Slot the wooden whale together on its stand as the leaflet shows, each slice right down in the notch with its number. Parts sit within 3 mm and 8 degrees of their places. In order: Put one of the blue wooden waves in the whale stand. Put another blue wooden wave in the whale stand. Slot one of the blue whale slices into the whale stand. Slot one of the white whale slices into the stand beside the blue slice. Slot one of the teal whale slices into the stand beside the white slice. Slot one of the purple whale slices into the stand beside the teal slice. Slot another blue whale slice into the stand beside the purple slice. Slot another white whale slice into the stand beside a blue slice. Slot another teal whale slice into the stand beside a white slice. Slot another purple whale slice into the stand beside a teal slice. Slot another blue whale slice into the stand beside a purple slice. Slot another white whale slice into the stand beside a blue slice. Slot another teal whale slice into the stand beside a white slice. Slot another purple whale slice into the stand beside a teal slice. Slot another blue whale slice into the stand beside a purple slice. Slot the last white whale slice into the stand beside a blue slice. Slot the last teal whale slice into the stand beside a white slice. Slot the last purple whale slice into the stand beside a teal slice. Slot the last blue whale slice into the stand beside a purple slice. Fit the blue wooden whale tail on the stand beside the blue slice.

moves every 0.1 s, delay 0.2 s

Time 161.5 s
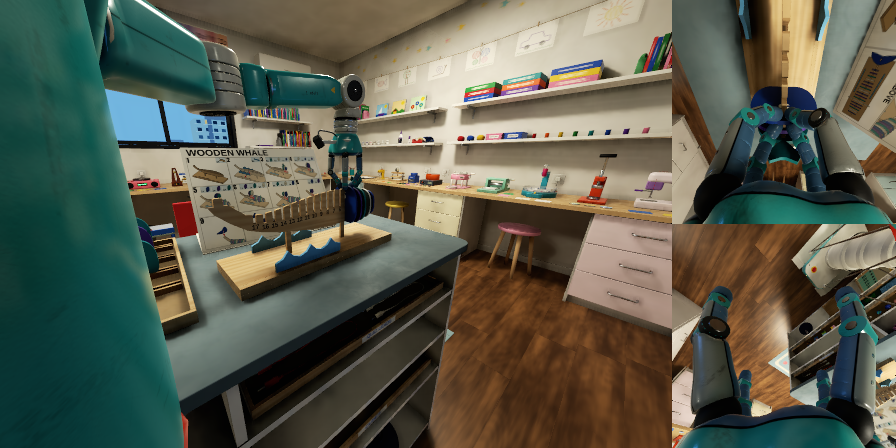C518 R587479236500600500438500578126t500427623i572500623m500572623r428500623e598430164 L502521402499600502400499503009t500511623i512500623m500488623r487500623e446473355 E552517

Lt500509500i509500500m500492500r491500500
Lt500506499i506500500m500494499r495500500
Lt500502500i502500501m500498500r499500501
Lr501500500
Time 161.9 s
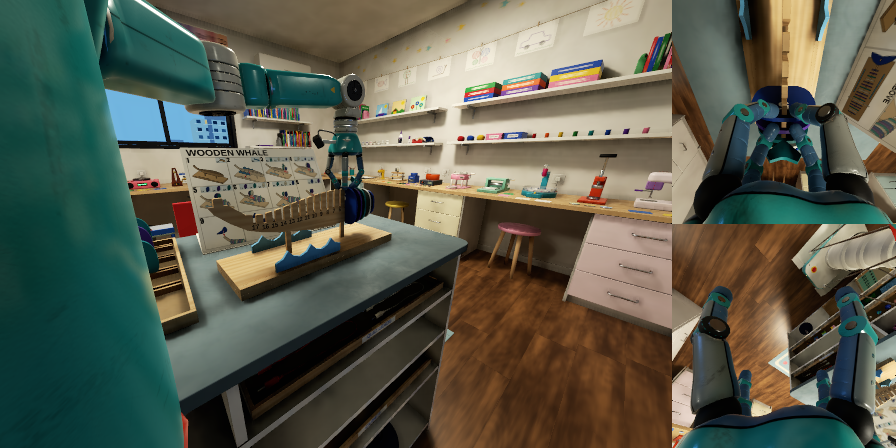C518 R587479236500600500438500578126t500427623i572500623m500572623r428500623e598430164 L502521401499600502400499503025t500520623i519500623m500481623r480500623e446473355 E552517

Lr501500500
hold
hold
hold
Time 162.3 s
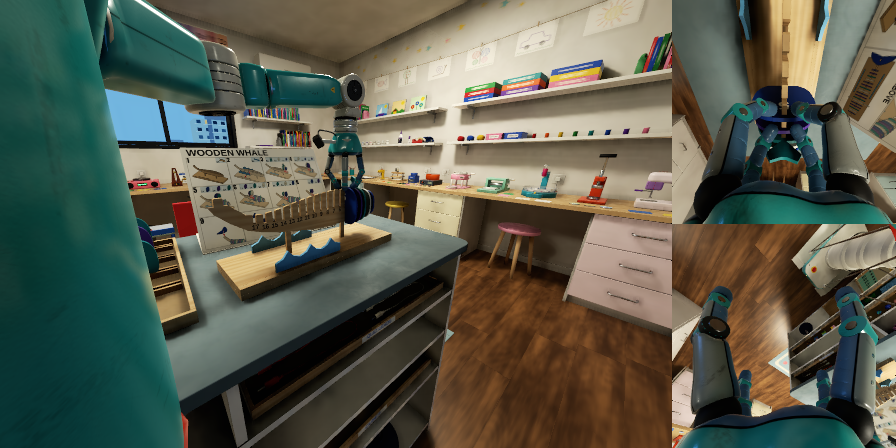C518 R587479236500600500438500578126t500427623i572500623m500572623r428500623e598430164 L502521401499600502400499503025t500520623i519500623m500481623r481500623e446473355 E552517

L499493500
L498484500
L491476498500503500500
L477472496500510500500
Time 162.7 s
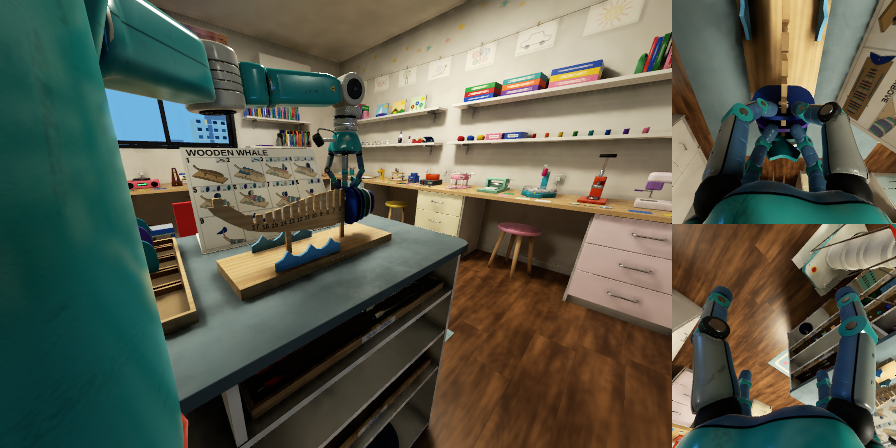C518 R587479236500600500438500578126t500427623i572500623m500572623r428500623e598430164 L502518402499600502400499503025t500520623i519500623m500481623r481500623e446472355 E552517

L461476494500516500500
L447487493499520501500
L439496492499523501500
L437499491499524500500
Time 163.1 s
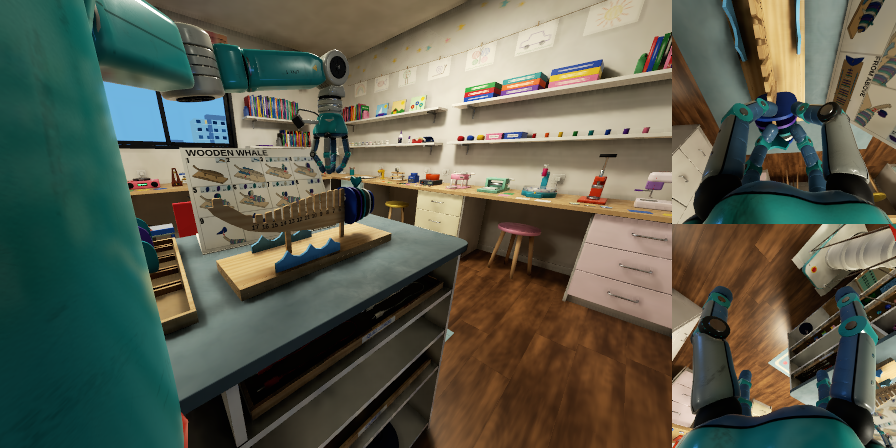C518 R587479236500600500438500578126t500427623i572500623m500572623r428500623e598430164 L487509399499600502403499524025t500520623i519500623m500481623r481500623e432467353 E552517

L436499490500524500500
L437499491500524500500
L438498491499524500500
L438499491499524501500
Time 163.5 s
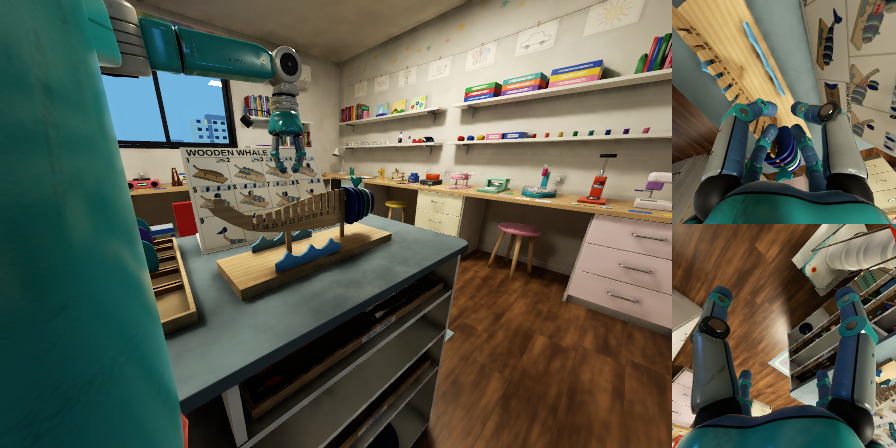C518 R587479236500600500438500578126t500427623i572500623m500572623r428500623e599430164 L460510395500600502418499557025t500520623i519500623m500481623r481500623e410459342 E552517

L437499492500524501500
L437499492500524500500
L437499491499524500500e481482471
L437500491499524500500e483488474
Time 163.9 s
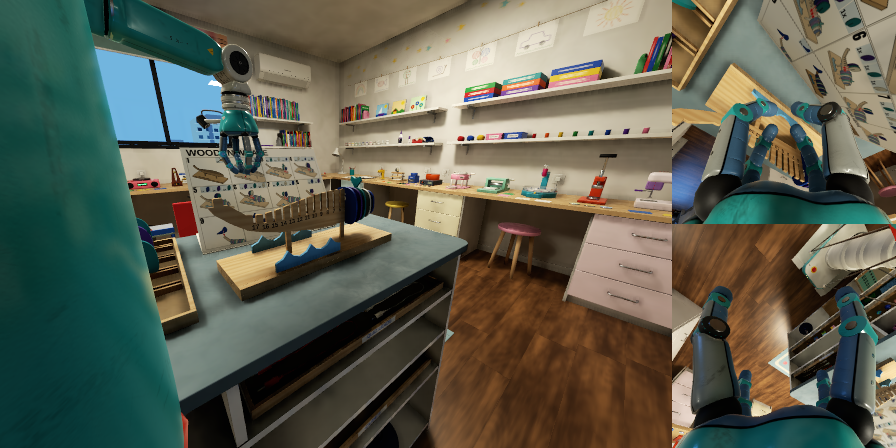C518 R587479236500600500438500578126t500427623i572500623m500572623r428500623e599430164 L433510392500600501442499582025t500520623i519500623m500481623r481500623e398447328 E552517

L437500492500524500500
L436499492500524501500
L437499492500525501500
L440499492500524500500
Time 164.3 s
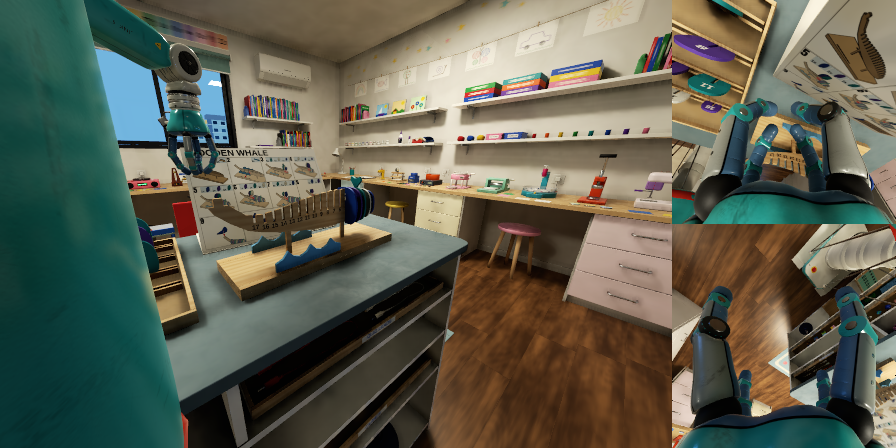C518 R587479236500600500438500578126t500427623i572500623m500572623r428500623e599430164 L405510388500600500474500597025t500520623i519500623m500481623r481500623e392442318 E552517

L445499492500522500500
L453499493500518500500
L466499495500513500500
L484499498
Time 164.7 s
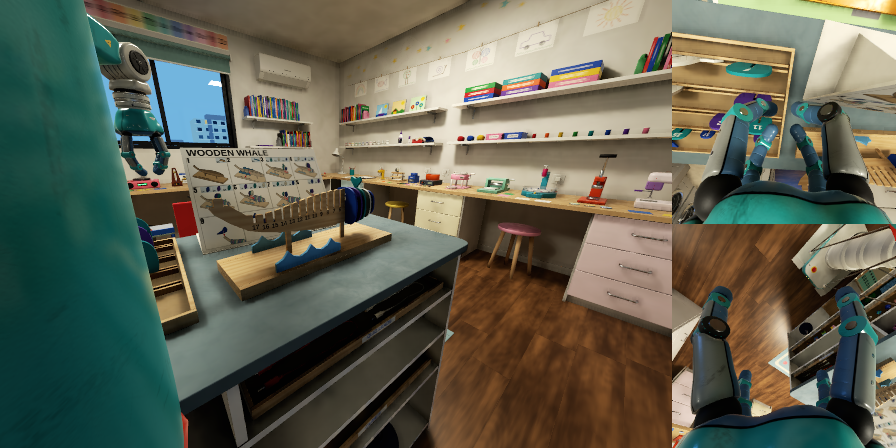C518 R587479236500600500438500578126t500427623i572500623m500572623r428500623e599430164 L382510384500600500505500600025t500520623i519500623m500481623r481500623e389442314 E552517

hold
R500499500
hold
hold
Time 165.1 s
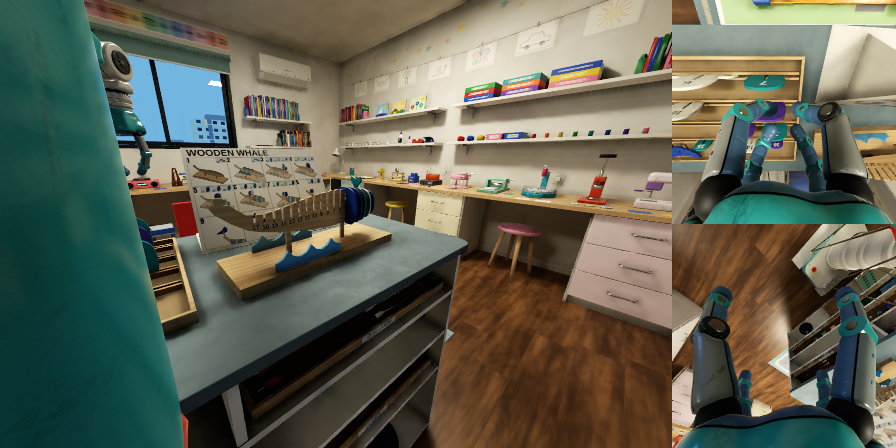C518 R587479236500600500438500578126t500427623i572500623m500572623r428500623e598430164 L378510384500600500510500599025t500520623i519500623m500481623r481500623e388443313 E552517

hold
hold
hold
L501500500 B497500501
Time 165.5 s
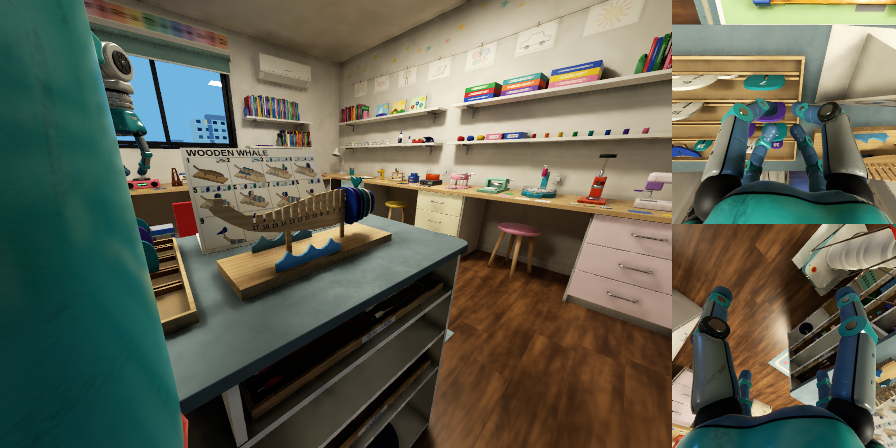C518 R587479236500600500438500578126t500427623i572500623m500572623r428500623e599430164 L378510384500600500510500599025t500520623i519500623m500481623r481500623e389443313 E552517

B488500501
B475500501
B462500503
B451499505
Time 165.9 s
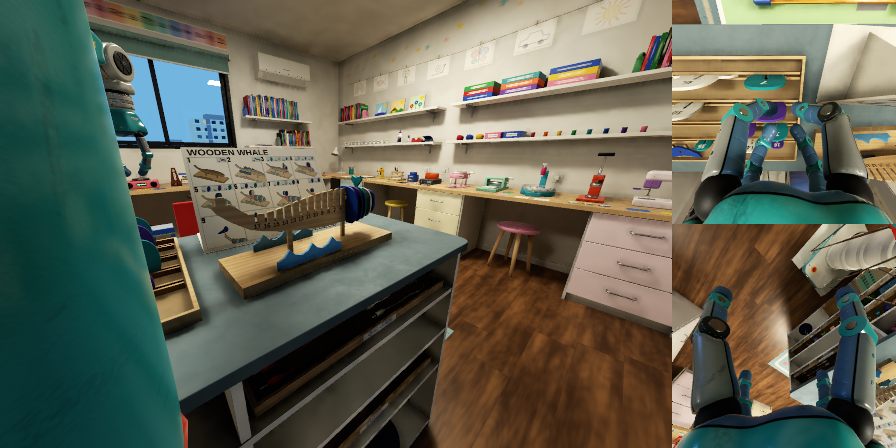C518 R587479236500600500438500578126t500427623i572500623m500572623r428500623e598429164 L378510384500600500510500599025t500520623i519500623m500481623r481500623e388442313 E552517

B443499505
B440499504
B441499504
B444498504
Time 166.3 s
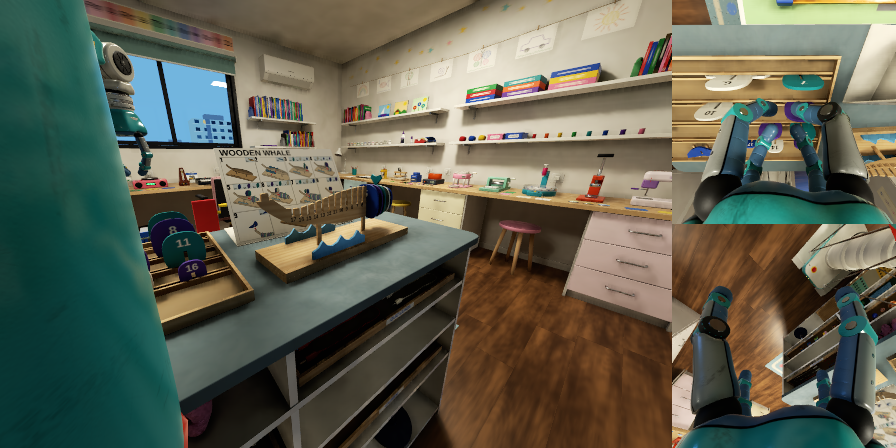C518 R587479236500600500438500578126t500427623i572500623m500572623r428500623e599430164 L378510384500600500510500599025t500520623i519500623m500481623r481500623e389443314 E552517

B451498504
B462499501
B475499500
hold
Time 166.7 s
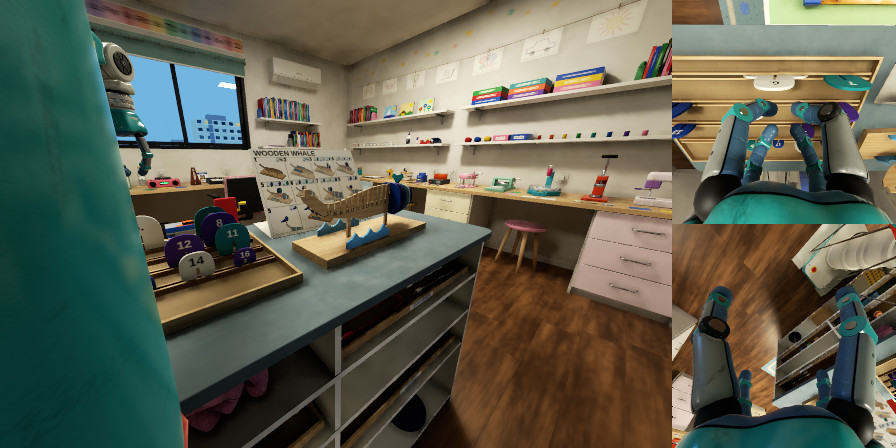C518 R587479236501600500438500578126t500427623i572500623m500572623r428500623e599430165 L378510384501600500510500599025t500520623i519500623m500481623r481500623e389443314 E552517

hold
hold
hold
R498498498
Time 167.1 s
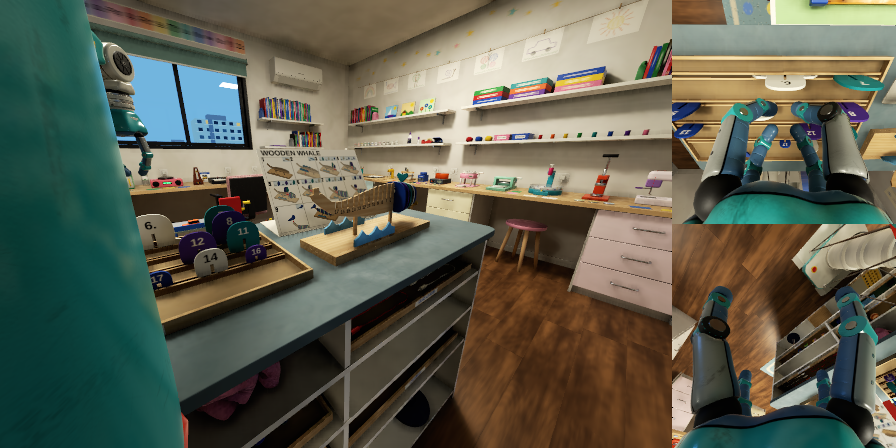C518 R587479236500600500438500578126t500427623i572500623m500572623r428500623e598430164 L378510384500600500510500599025t500520623i519500623m500481623r481500623e388443313 E552517

hold
hold
hold
hold
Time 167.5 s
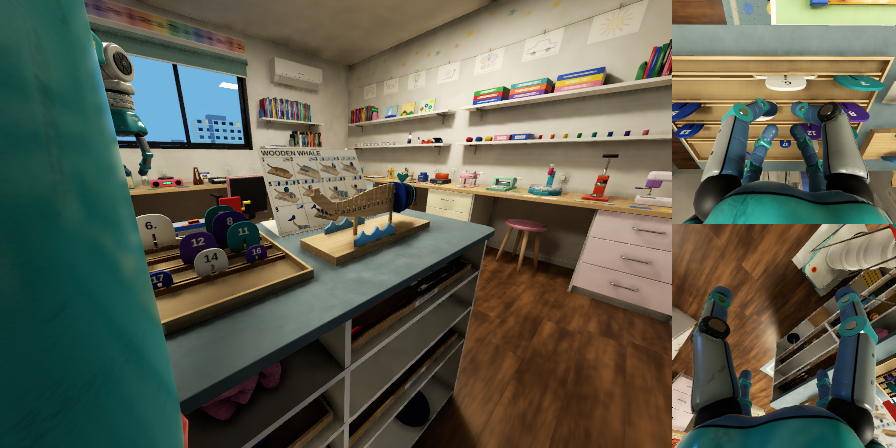C518 R587479236500600500438500578126t500427623i572500623m500572623r428500623e598430164 L378510384500600500510500599025t500520623i519500623m500481623r481500623e388443313 E552517

L499500499 B500500500
L501508500
L502517501
L502525501
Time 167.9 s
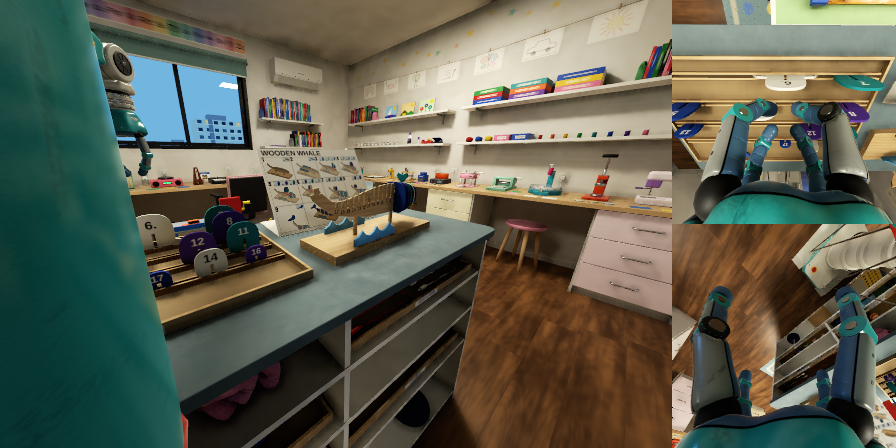C518 R587479236500600500438500578126t500427623i572500623m500572623r428500623e599430164 L379512384500600500510500599025t500520623i519500623m500481623r481500623e389443314 E552517

L502527500
L502522500
L501516500
L500508500
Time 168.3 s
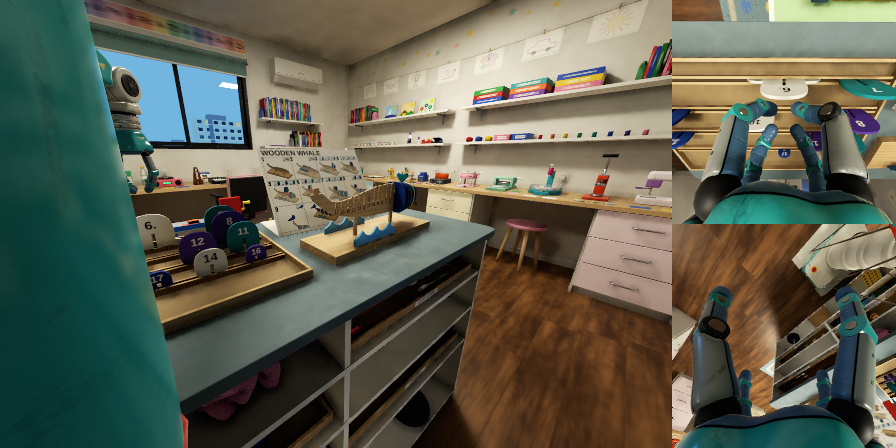C518 R587479236500600500438500578126t500427623i572500623m500572623r428500623e599430164 L380522384500600500510500599025t500520623i519500623m500481623r481500623e389445317 E552517

hold
hold
hold
hold
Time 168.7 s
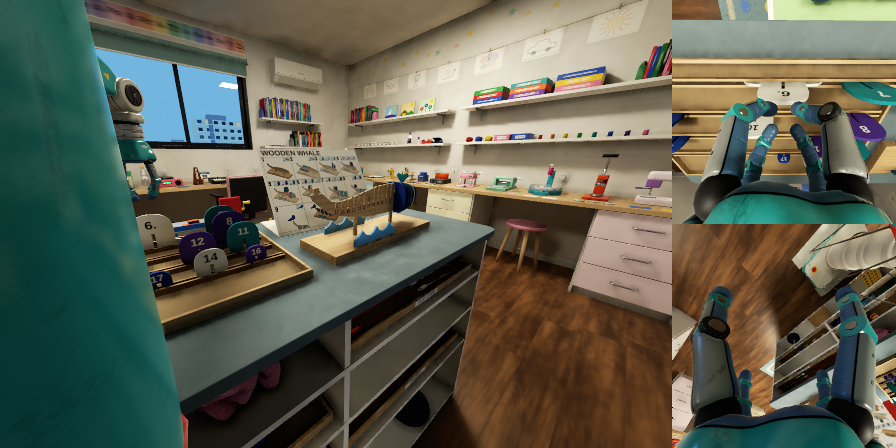C518 R587479236500600500438500578126t500427623i572500623m500572623r428500623e599430164 L380525384500600500510500599025t500520623i519500623m500481623r481500623e389445317 E552517

hold
hold
hold
L500508499
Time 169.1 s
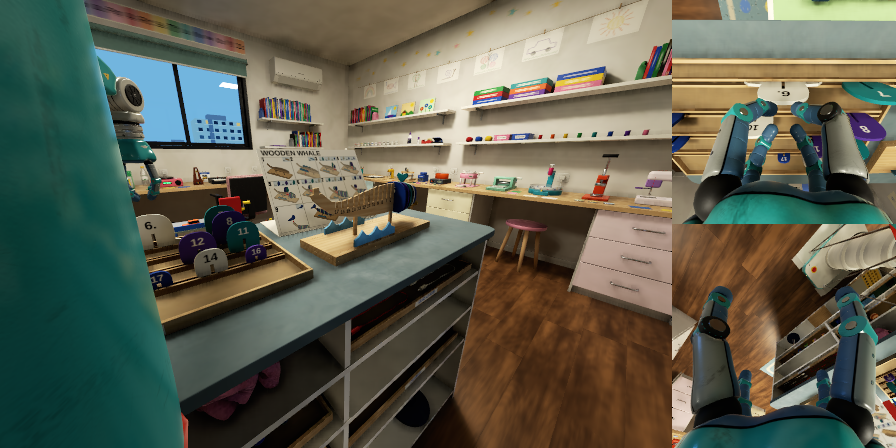C518 R587479236500600500438500578126t500427623i572500623m500572623r428500623e599430164 L380525384500600500510500599025t500520623i519500623m500481623r481500623e389445317 E552517

L500516498
L500521498
L499520499500500501500t500499500i499500500m500501500r501500500
L500517499t500495498i493500497m500506497r506500497
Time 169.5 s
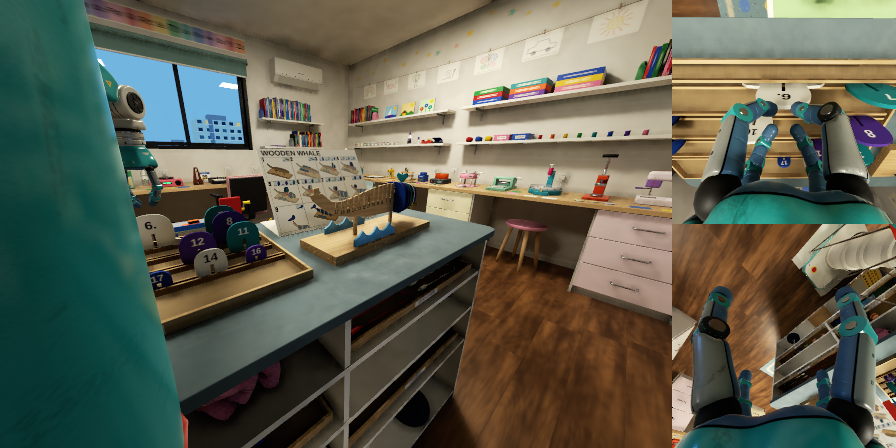C518 R587479236500600500438500578126t500427623i572500623m500572623r428500623e599430164 L380531384500600500510500599025t500520623i519500623m500481623r481500623e390447319 E552517

L500512499t500497500i498500500m500502500r502500500
L499506500t500495498i493500497m500507497r506500497
Lt500500501i501500501m500499501r499500501
Li502500501
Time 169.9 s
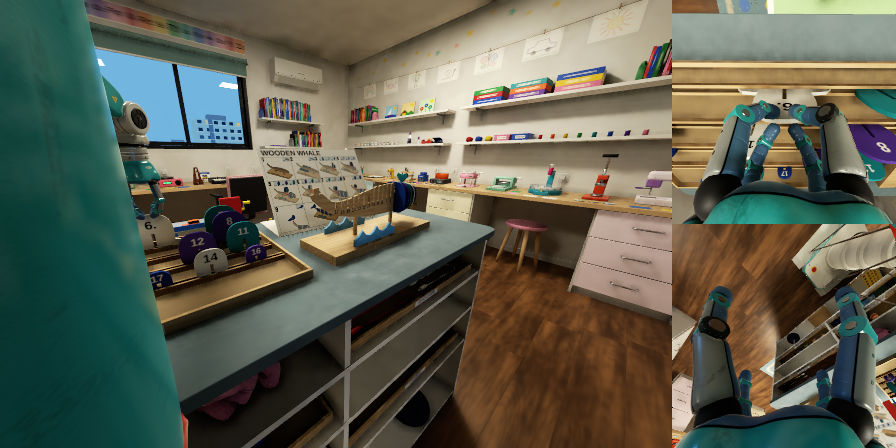C518 R587479236500600500438500578126t500427623i572500623m500572623r428500623e599430164 L380536384499600500510500599017t500516623i515500622m500485622r484500622e391448321 E552517

Lt500498501i499500502m500501502r500500502
Lt500495500i496500501m500503501r503500501
Lt500495500i495500500m500504500r504500500
Lt500495500i494500500m500506500r505500500
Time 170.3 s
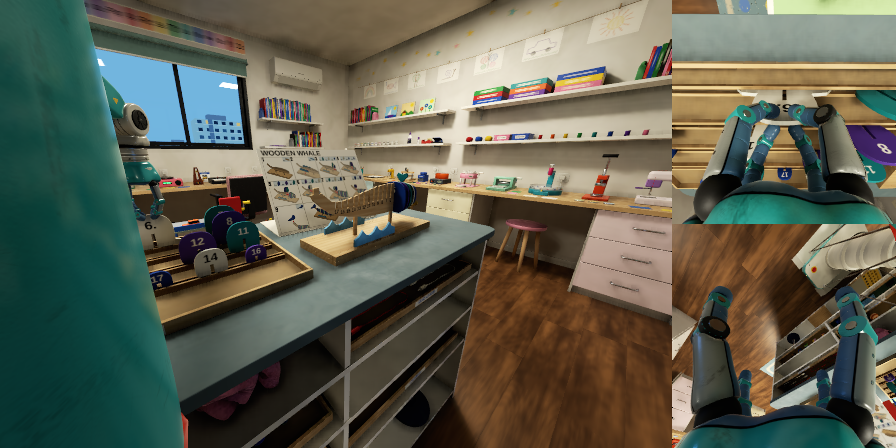C518 R587479236500600500438500578126t500427623i572500623m500572623r428500623e599430164 L380537384499600500510500599014t500513623i514500624m500486623r485500623e391448321 E552517

Lt500498500i494500500m500502500r505500500
Lt500496498i494500497m500506497r505500498
Lt500490493i485500490m500516490r515500491
Lt500484490i477500483m500524484r523500484
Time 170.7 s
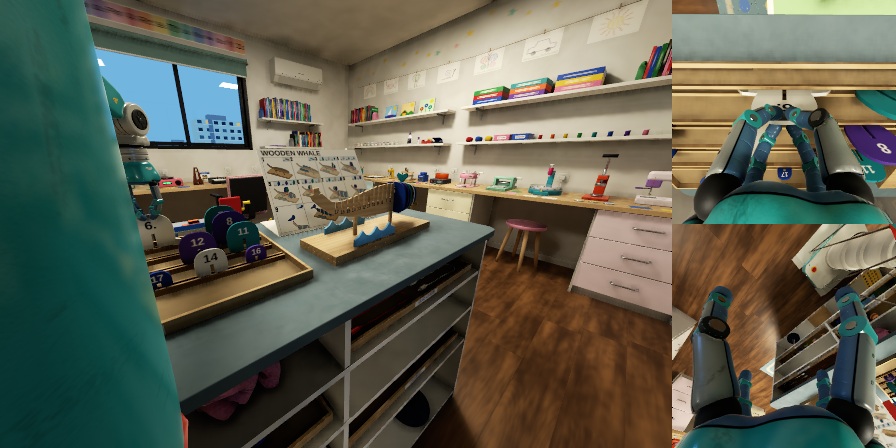C518 R587479236500600500438500578126t500427623i572500623m500572623r428500623e598430164 L380536384499600500510500599010t500511624i510500625m500487624r487500624e391448321 E552517

Lt500483489i476500482m500525483r524500483
Lt500484490i477500483m500523484r522500484
Lt500485490
hold
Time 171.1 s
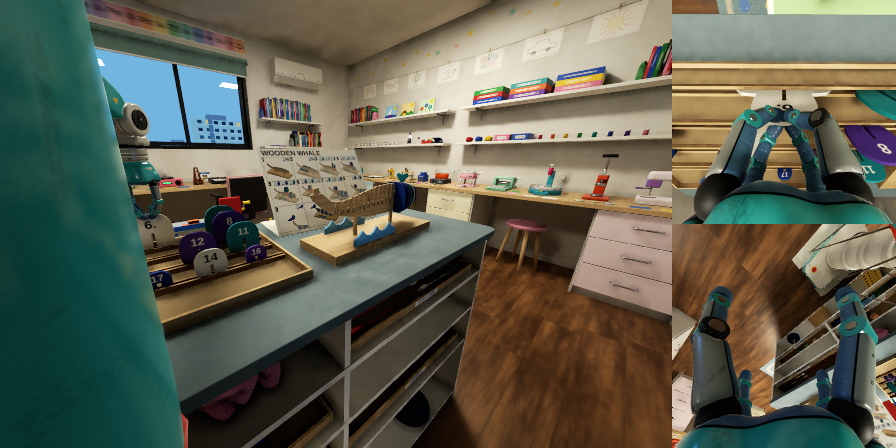C518 R587479236500600500438500578126t500427623i572500623m500572623r428500623e599430164 L380537384499600500510500599006t500509622i509500623m500489622r489500622e391448321 E552517

hold
L500488499
L500476499
L499461499e494492486
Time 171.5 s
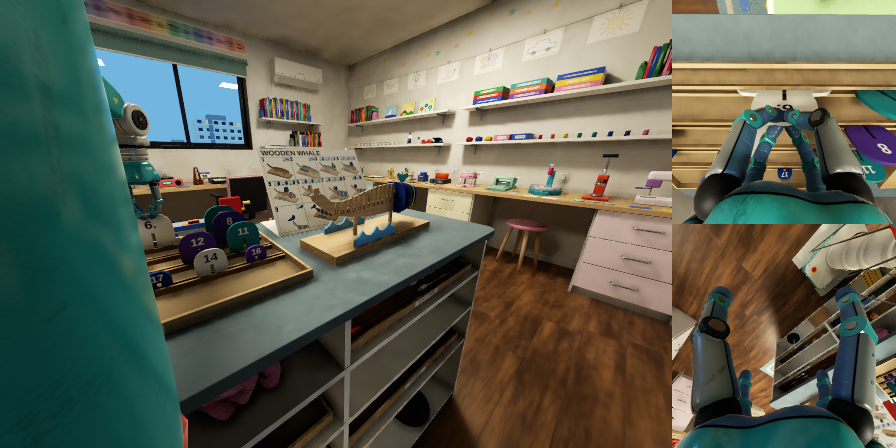C518 R587479236500600500438500578126t500427623i572500623m500572623r428500623e599430164 L380535384499600500511500599006t500509622i509500622m500489622r489500622e391448320 E552517

L501451500500499500500
L509446501500491500500
L521448502500483500500
L539462505500479500500
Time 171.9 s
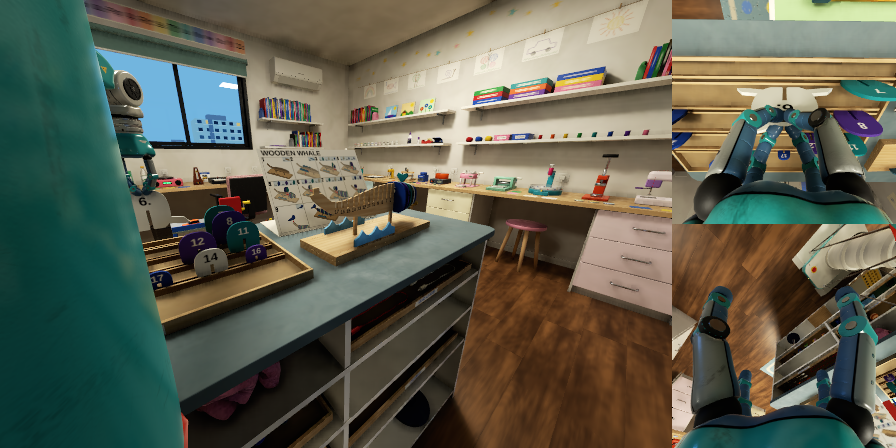C518 R587479236500600500438500578126t500427623i572500623m500572623r428500623e599430164 L381516384499600500505500600006t500509622i509500622m500489622r489500622e389443315 E552517

L555478507500478499500
L562485508499477499500
L563486508499477500500e509504516
L562487507500477500500
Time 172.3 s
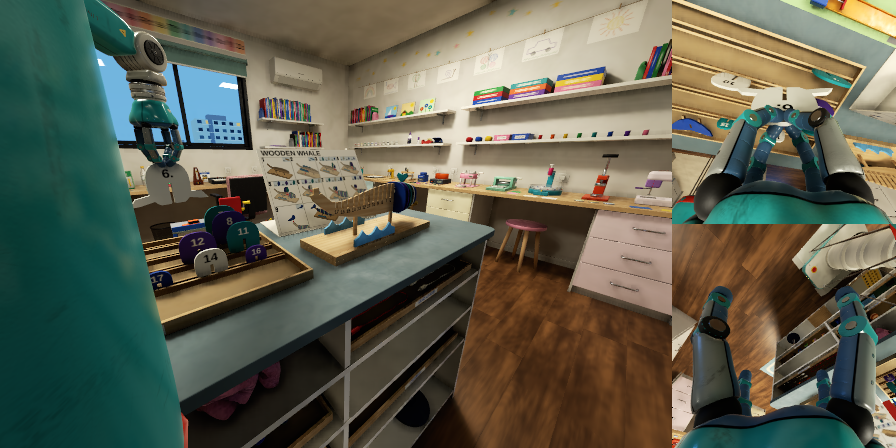C518 R587479236500600500438500578126t500427623i572500623m500572623r428500623e599430164 L403504387500600500473500596006t500509622i509500622m500489622r489500622e393439316 E552517

L563486507500476499500
L562486507500476499500
L563486508500477500500
L562487508500477500500
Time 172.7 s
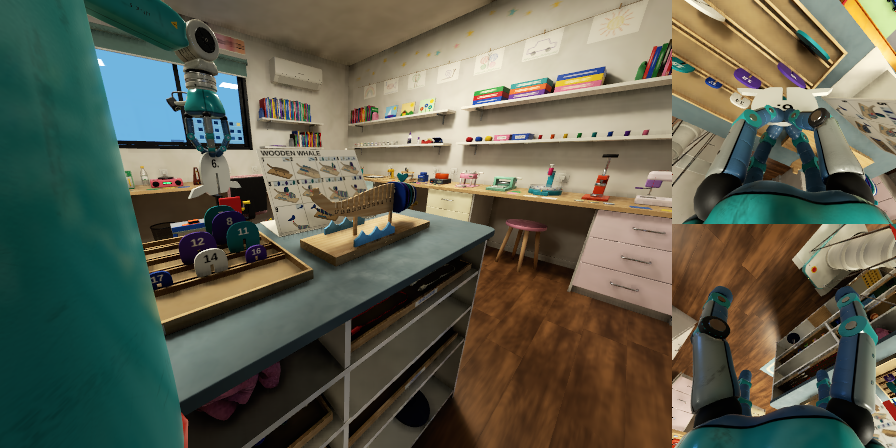C518 R587479236500600500438500578126t500427623i572500623m500572623r428500623e599430164 L430499390499600500442500582006t500509622i509500622m500489622r489500622e398444326 E552517

L562487508500477499500
L562486508500476499500
L562487508500476500500e549530536
L563489508500477500500e555518529
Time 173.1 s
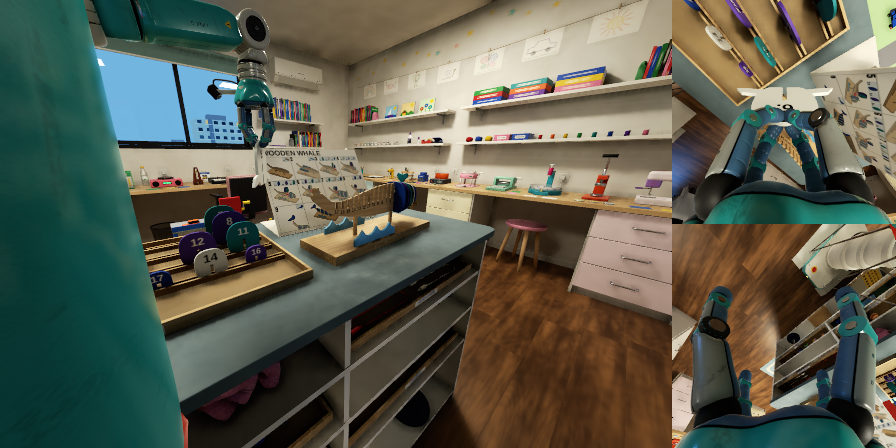C518 R587479236500600500438500578126t500427623i572500623m500572623r428500623e599430164 L457493394500600500418500558006t500509622i509500622m500489622r489500622e410459343 E552517

L564490507500477500500e558504521
L563492507500477500500e558492513
L559492507501479500500e556486506
L550492506501482499500e551489503
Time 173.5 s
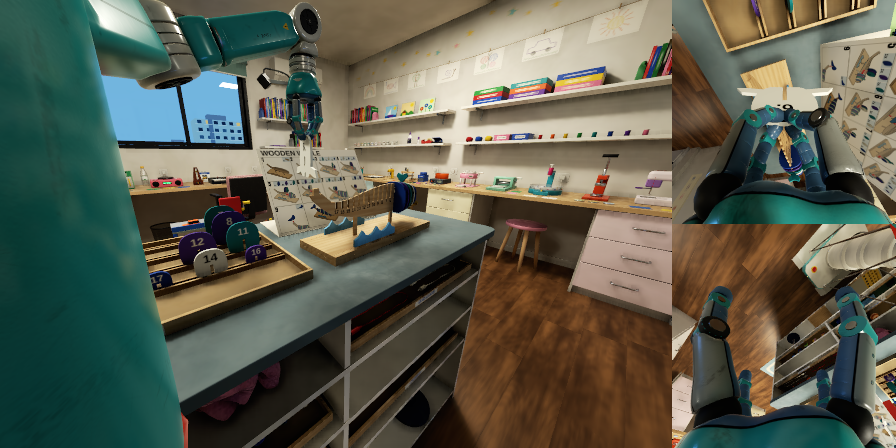C518 R587479236500600500438500578126t500427623i572500623m500572623r428500623e598430164 L484490398499600499403499526006t500509622i509500622m500489622r489500622e435461352 E552517

L539493504501486499500e543494501
L521496502501492500500
L506498500
hold
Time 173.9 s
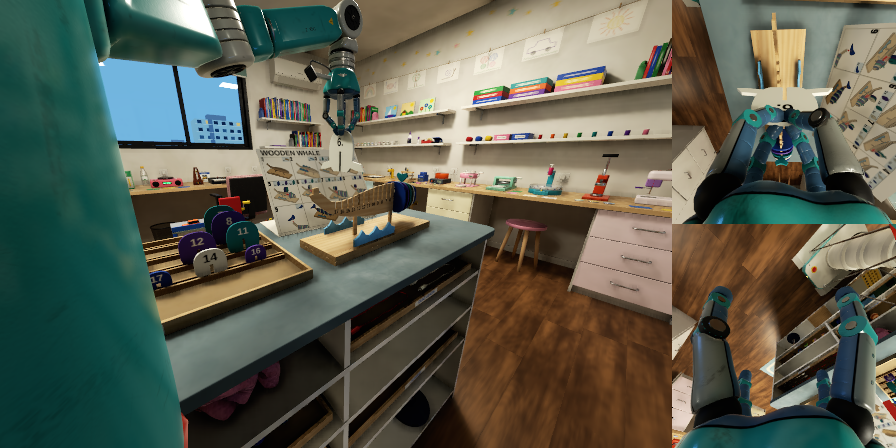C518 R587479236500600500438500578126t500427623i572500623m500572623r428500623e598430164 L501488400499600500400499506006t500509622i509500622m500489622r489500622e453458353 E552517

L499498499500500499500
hold
B501500500
B508500500
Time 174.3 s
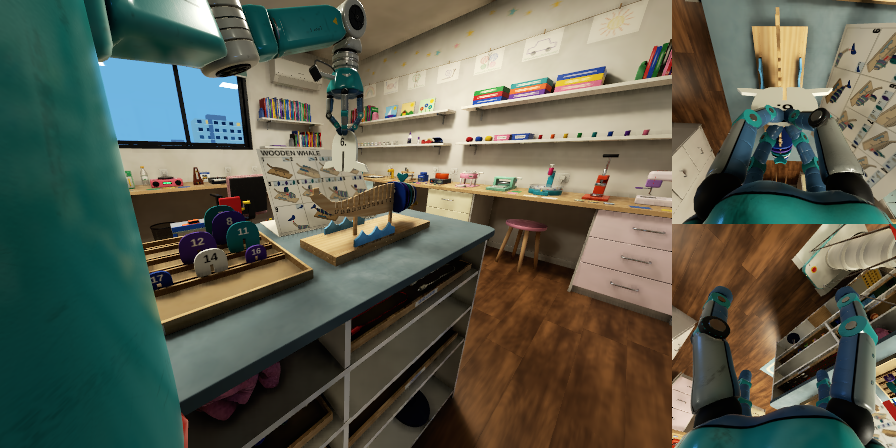C518 R587479236500600500438500578126t500427623i572500623m500572623r428500623e598430164 L501488400500600500400500505006t500509622i509500622m500489622r489500622e453458353 E552517

L499499500 B520500500
B534500500
B545500500
B553500500
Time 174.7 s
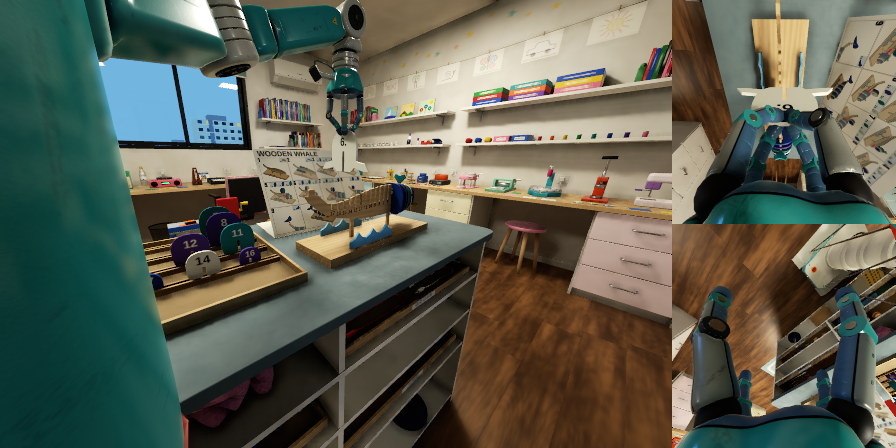C518 R587479236501600500438500578126t500427623i572500623m500572623r428500623e599430165 L501487400500600500400500505006t500509622i509500622m500489622r489500622e453458353 E552517

B559500500
B559500500
Lt500486491m500524483 B555500499
B548500499
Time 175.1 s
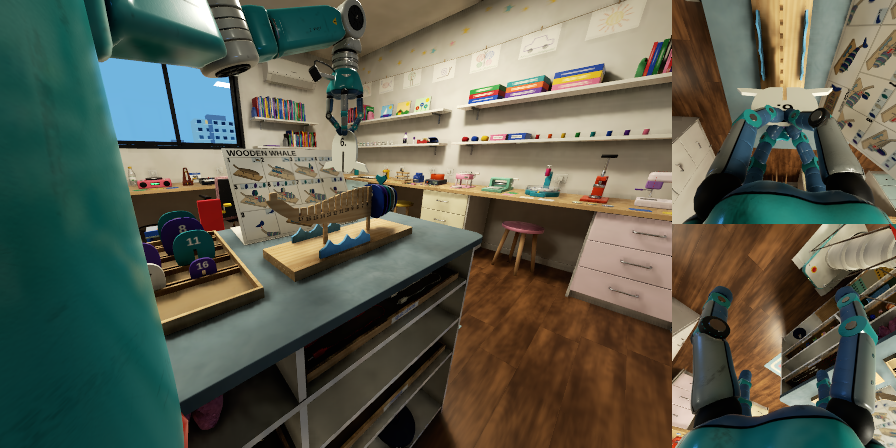C518 R587479236500600500438500578126t500427623i572500623m500572623r428500623e598430164 L501488400500600500400500505006t500509622i509500622m500489622r489500622e452458353 E552517

B536500499
B523500500
hold
hold
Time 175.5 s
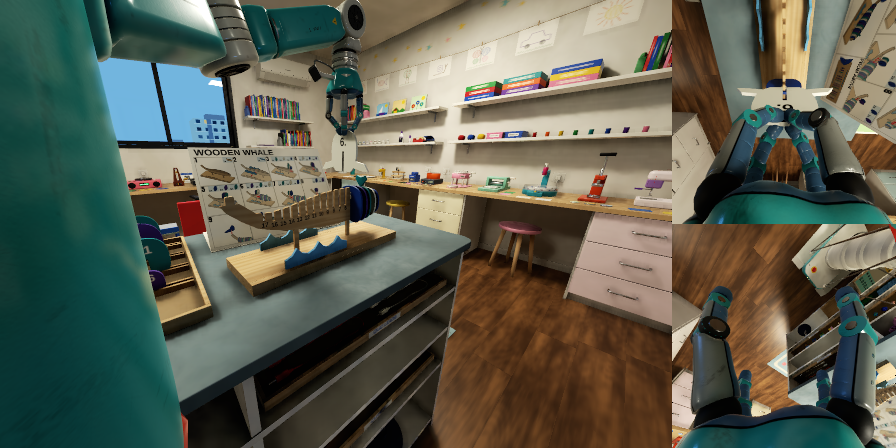C518 R587479236500600500438500578126t500427623i572500623m500572623r428500623e598430164 L501488400500600500400500505006t500509622i509500622m500489622r489500622e452458352 E552517

hold
hold
hold
hold
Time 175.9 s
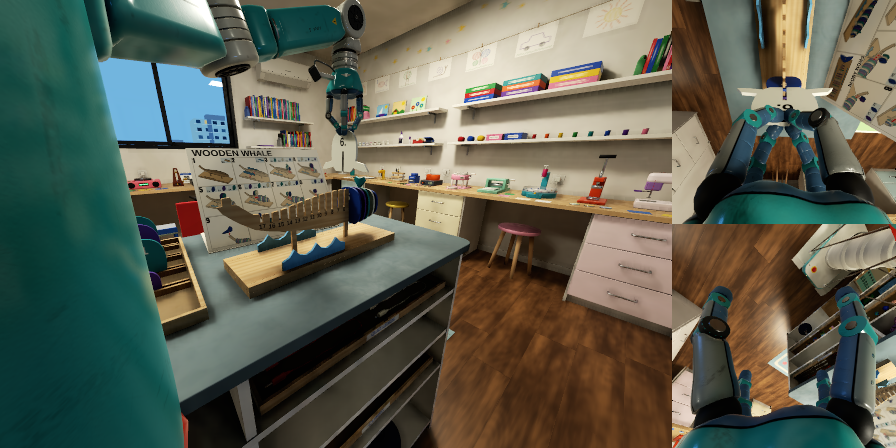C518 R587479236500600500438500578126t500427623i572500623m500572623r428500623e598430164 L501488400500600500400500505006t500509622i509500622m500489622r489500622e453458353 E552517

hold
B500500500
hold
hold
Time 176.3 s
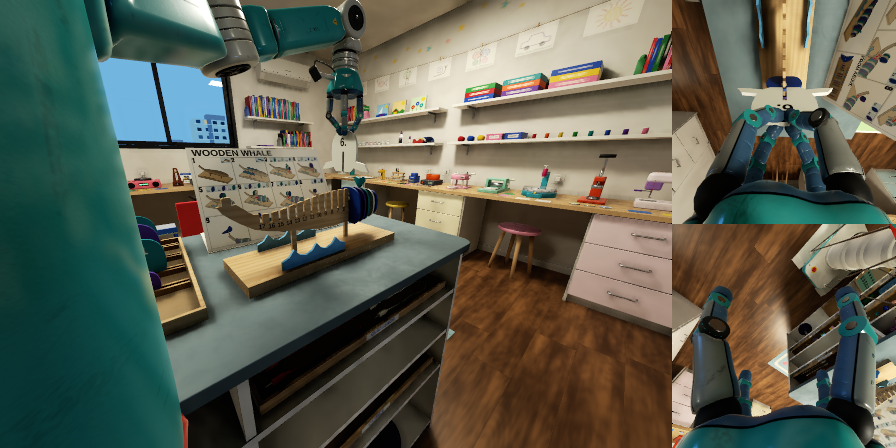C518 R587479236500600500438500578126t500427623i572500623m500572623r428500623e599430164 L501488400500600500400500505006t500509622i509500622m500489622r489500622e453458353 E552517

hold
hold
hold
L499505499
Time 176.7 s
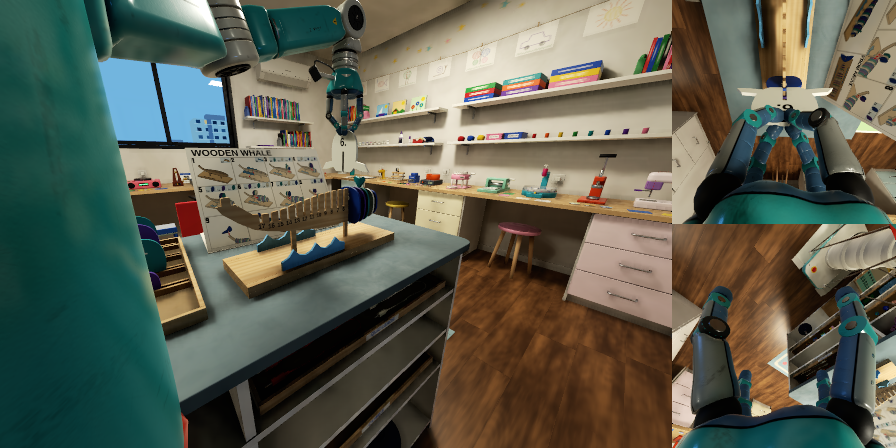C518 R587479236500600500438500578126t500427623i572500623m500572623r428500623e599430164 L501488400500600500400500505006t500509622i509500622m500489622r489500622e453458353 E552517

L498512498
L497516497501500499500
L496518497
L497519498500500499500
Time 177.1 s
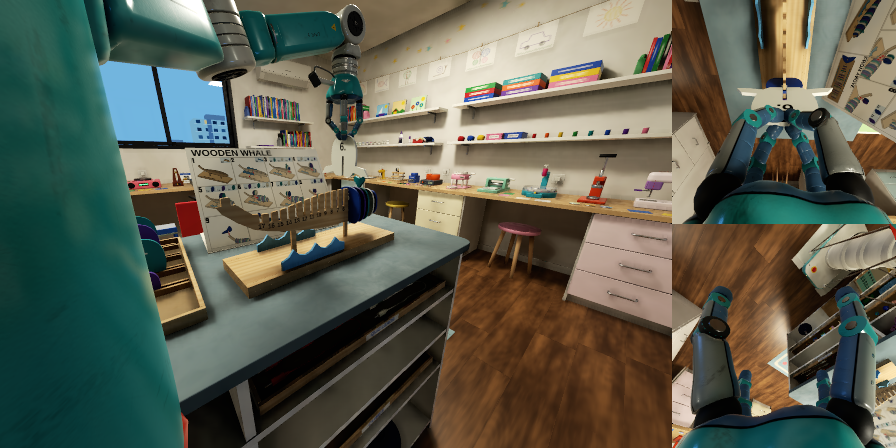C518 R587479236500600500438500578126t500427623i572500623m500572623r428500623e598430164 L501493400500600501400500505006t500509622i509500622m500489622r489500622e449461353 E552517

L499521499
L500523499
L499524499
L499519499
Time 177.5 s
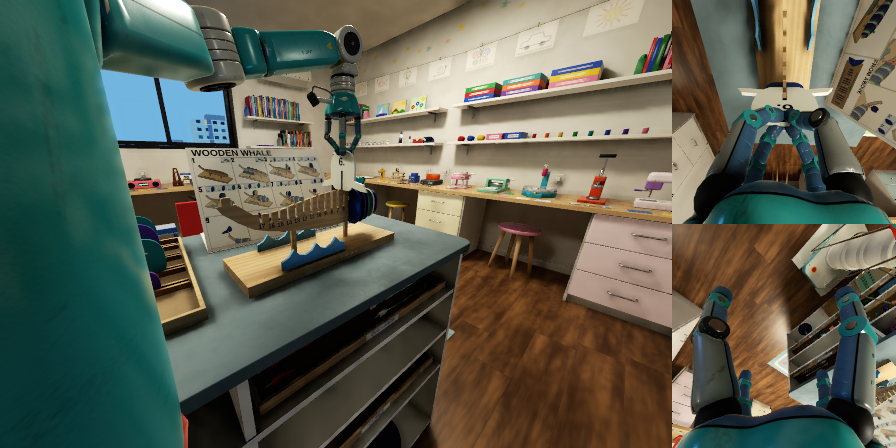C518 R587479236500600500438500578126t500427623i572500623m500572623r428500623e598430164 L501502399501600501400501505006t500509622i509500622m500489622r489500622e446465354 E552517

L499513499
L500506500
hold
hold
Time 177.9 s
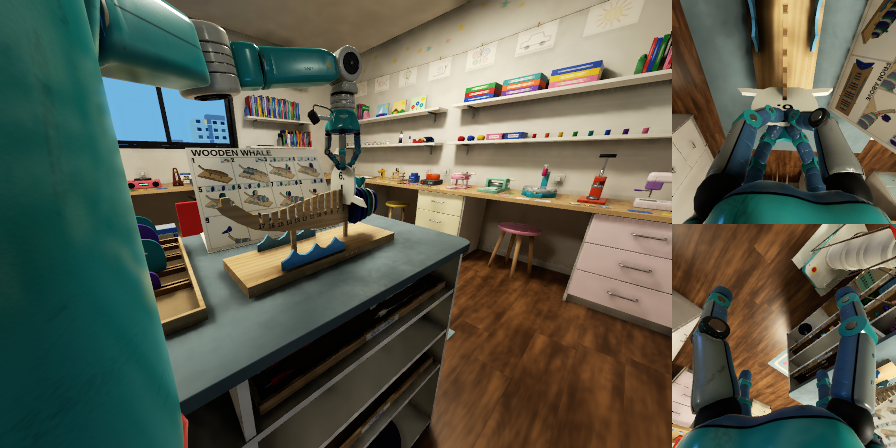C518 R587479236500600500438500578126t500427623i572500623m500572623r428500623e598430164 L500509399501600501400501505006t500509622i509500622m500489622r489500622e444467354 E552517

L499498499
hold
hold
hold
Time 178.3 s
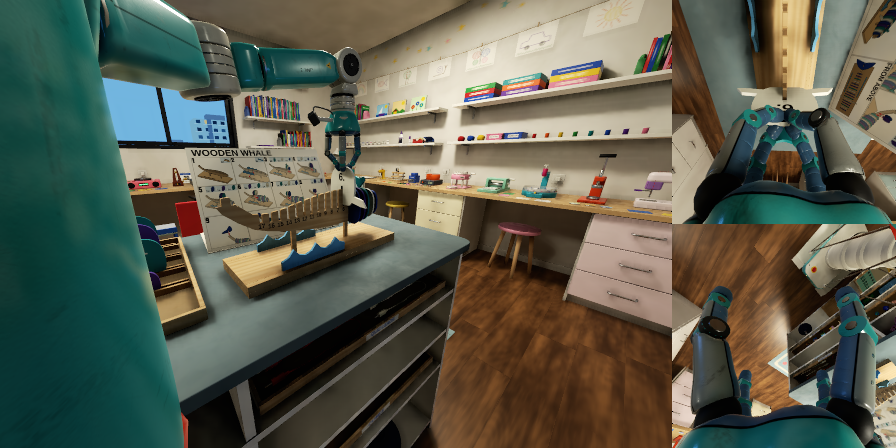C518 R587479236500600500438500578126t500427623i572500623m500572623r428500623e598430164 L500509399501600501400501505006t500509622i509500622m500489622r489500622e444467354 E552517

hold
hold
L499498499
hold
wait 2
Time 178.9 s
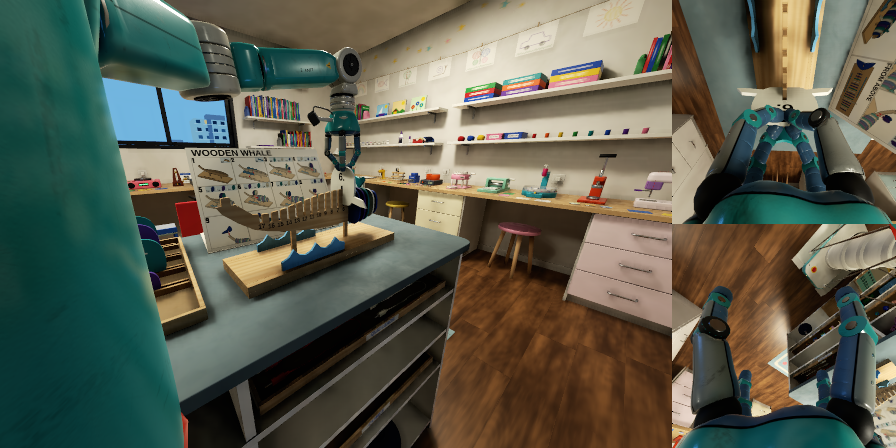C518 R587479236500600500438500578126t500427623i572500623m500572623r428500623e598430164 L500509399501600501400501505006t500509622i509500622m500489622r489500622e444467354 E552517

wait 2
L500500500
L500501501
L500504501
L500507500
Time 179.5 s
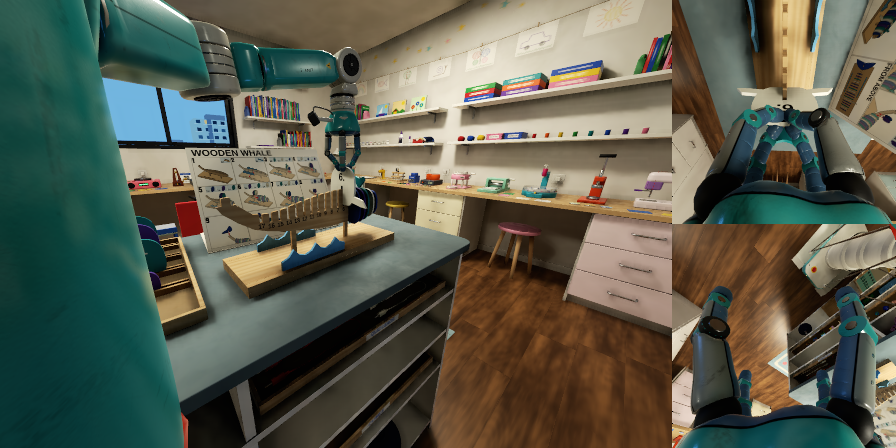C518 R587479236500600500438500578126t500427623i572500623m500572623r428500623e598430164 L500510400501600501400501505006t500509622i509500622m500489622r489500622e444468354 E552517

L500513499
L499519499
L499521499
L499517500t500487492i477499483r522499485
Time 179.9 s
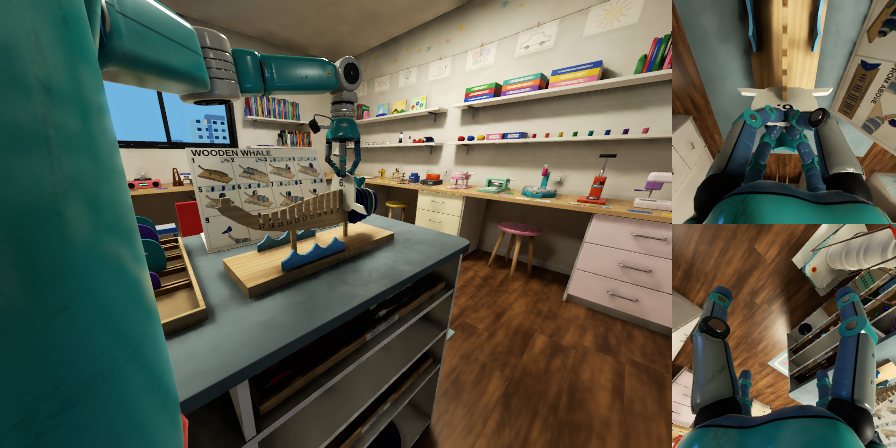C518 R587479236500600500438500578126t500427623i572500623m500572623r428500623e598430164 L501516400501600501400501505006t500509622i509500622m500489622r489500622e444470355 E552517

L500509499i477499483r522499485
L499502499i477499483r522499485
Li477499483r522499485
Li477499483r522499485
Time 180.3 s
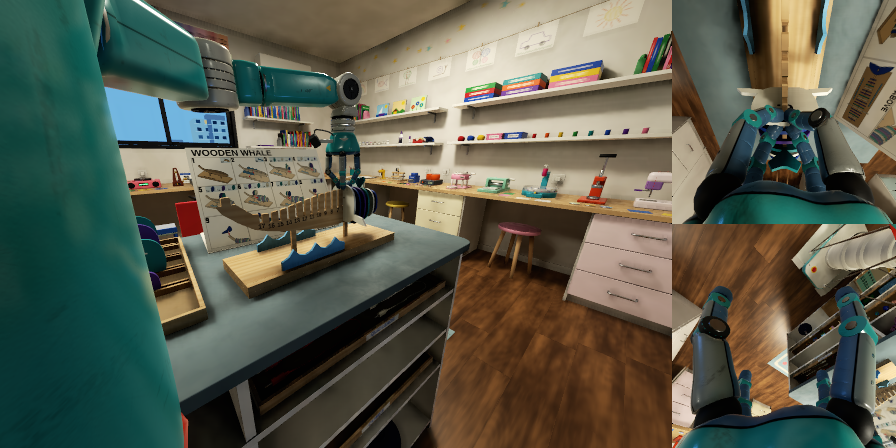C518 R587479236500600500438500578126t500427623i572500623m500572623r428500623e598430164 L501521400501600501400501505006t500509622i509500622m500489622r489500622e443472355 E552517

Lt500490494i482499488m500519488r517499489
Lt500496498i493500497m500507497r506500497
Lt500501500i501500500m500499500r499500500
Lt500502500i502500500m500498500r498500500
Lt500503500i503500500m500497500r497500500
